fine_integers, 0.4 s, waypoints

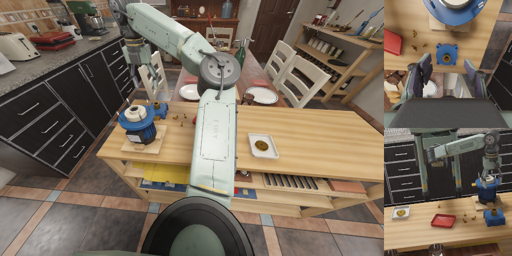R 745 254 210, 0 0 -100, -6 100 0, 72. Base. Head 5 47. Camera 235 7 490, 68 6 -73, 9 -100 0
74487,25425,21003,-894,31383,53,7203,0,0,0,873,8169

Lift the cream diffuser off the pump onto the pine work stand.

64954,25851,23319,-139,31447,-43,8928,6,1,0,878,8168
